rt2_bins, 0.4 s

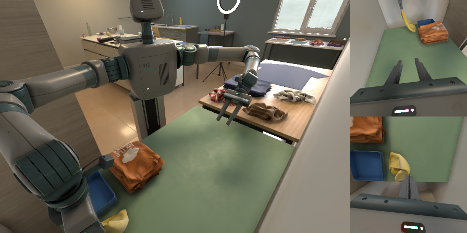R 674 -446 226, 0 0 -100, 99 14 0, 3. L 488 181 211, 22 -79 -57, -97 -26 -1, 44. Base. Camera 936 -346 699, -72 40 -57, 51 86 -4

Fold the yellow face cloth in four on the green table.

0 121 153 164 128 127 132 255 128 128 128 128 128 128 166 128 128 128
